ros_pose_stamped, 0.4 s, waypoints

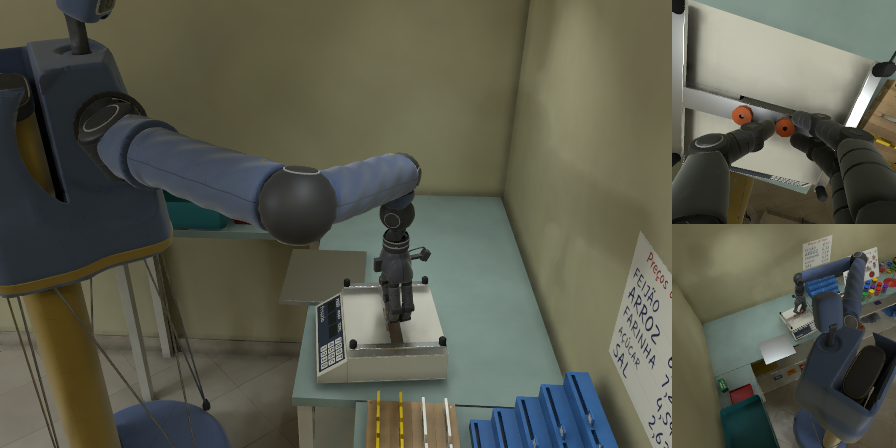R 581 -534 131, 0 0 -100, -21 -98 0, 19, tips 0 -22 176, 15 19 178, -15 19 177. Base. Camera -79 -1553 1048, 39 78 -49, 89 -45 -1
pose: {position: {x: 0.5807, y: -0.5336, z: 0.1307}, orientation: {x: -0.994, y: 0.107, z: -0.002, w: 0.001}}
gripper: {position: 0.0190}
thumb: {thumb_x: 0.0000, thumb_y: -0.0224, thumb_z: 0.1759}
index: {index_x: 0.0152, index_y: 0.0191, index_z: 0.1775}
middle: {middle_x: -0.0152, middle_y: 0.0192, middle_z: 0.1767}
base: {forward: 0.0000, left: 0.0000, turn_left: 0.000}

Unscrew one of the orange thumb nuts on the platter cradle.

pose: {position: {x: 0.5818, y: -0.5347, z: 0.1314}, orientation: {x: -0.878, y: 0.479, z: -0.004, w: 0.004}}
gripper: {position: 0.0193}
thumb: {thumb_x: 0.0000, thumb_y: -0.0224, thumb_z: 0.1760}
index: {index_x: 0.0152, index_y: 0.0215, index_z: 0.1776}
middle: {middle_x: -0.0152, middle_y: 0.0196, middle_z: 0.1767}
base: {forward: 0.0002, left: 0.0000, turn_left: 0.000}
